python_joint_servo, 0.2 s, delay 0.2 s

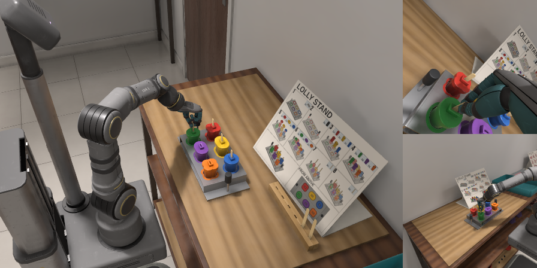R joints -38 -4 12 116 -42 53 81, 379 235 137, 4 -1 -100, 98 -17 4, 0, tips 13 34 105, 15 44 106, 6 37 56. Torso joints 424. Base. Camera 49 -765 1046, 25 70 -67, 94 -34 0
arm.servo_j([-0.656, -0.066, 0.202, 2.030, -0.733, 0.928, 1.406])
arm.gripper.move(0.000)
arm.move_thumb(0.013, 0.034, 0.105)
arm.move_index(0.015, 0.044, 0.106)
arm.move_middle(0.006, 0.037, 0.056)
torso.move(0.424)
base.move(0.000, 0.000, 0.000)

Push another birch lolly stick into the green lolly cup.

arm.servo_j([-0.654, -0.062, 0.202, 2.042, -0.741, 0.915, 1.418])
arm.move_thumb(0.014, 0.040, 0.104)
arm.move_index(0.015, 0.039, 0.104)
